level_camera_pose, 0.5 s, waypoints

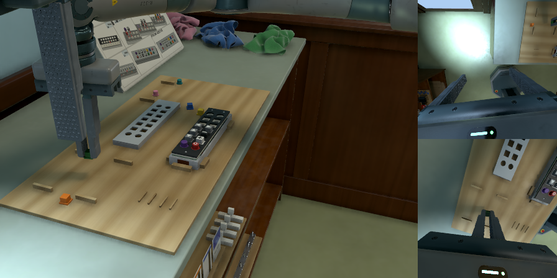R -212 392 640, -1 100 1, 99 1 -13, 12. L -134 176 258, 0 100 0, 19 0 98, 128. Base. Camera 459, 1 50 87, 100 -1 0
R447598410499600501599501487012 L466544314500600500519500598128 B500500500

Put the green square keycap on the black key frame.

R491595441500600500595500470007 L466544315
